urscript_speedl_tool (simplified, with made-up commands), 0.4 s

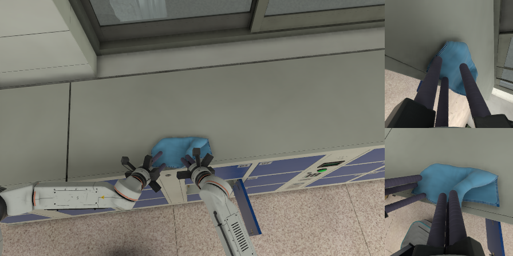R -28 1099 312, -40 67 62, 55 -37 75, 9. L -138 1125 319, 34 67 66, 27 -74 62, 44. Camera 2153, 0 93 37, 100 0 0

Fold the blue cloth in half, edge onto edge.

right: speedl(in_tool([0.000, 0.000, -0.001, 0.00, 0.00, 0.00]), a=5)
right: rq_move(246)
left: speedl(in_tool([-0.001, -0.014, 0.012, 0.00, 0.00, 0.00]), a=5)
left: rq_move(159)
